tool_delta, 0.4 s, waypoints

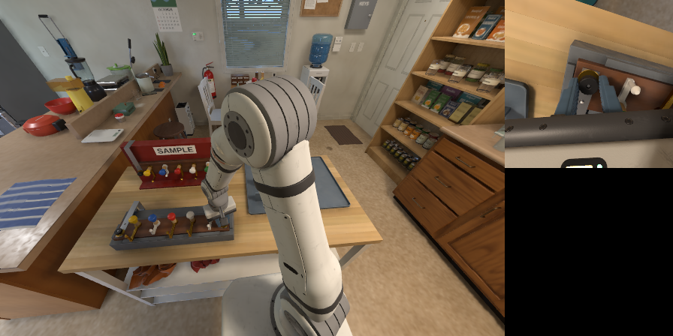R -120 633 358, 0 100 0, -90 0 -44, 27. Base. Camera 731, 0 68 73, 100 0 0

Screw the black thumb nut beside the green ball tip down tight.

R501500499500500500492 B500500500
